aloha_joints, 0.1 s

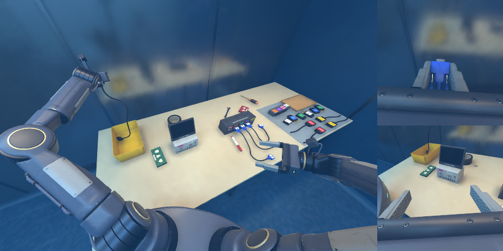R joints 46 11 11 113 49 77 50, 390 -238 1144, 31 89 -34, 94 -34 -3, 110. L joints 57 38 63 57 92 -38 36, 653 625 1284, 78 49 -40, 53 -85 -1, 33. Torso joints 589. Base. Camera 53 14 1605, 69 12 -71, 17 -99 0
[0.996, 0.668, 1.104, 0.994, 1.608, -0.658, 0.621, 0.30, 0.811, 0.198, 0.191, 1.972, 0.861, 1.343, 0.869, 1.00, 0.589, 0.000, 0.000, 0.000]

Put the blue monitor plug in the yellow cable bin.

[1.089, 0.724, 1.161, 1.063, 1.635, -0.609, 0.519, 0.00, 0.811, 0.196, 0.191, 1.972, 0.861, 1.344, 0.870, 1.00, 0.589, 0.000, 0.000, 0.000]
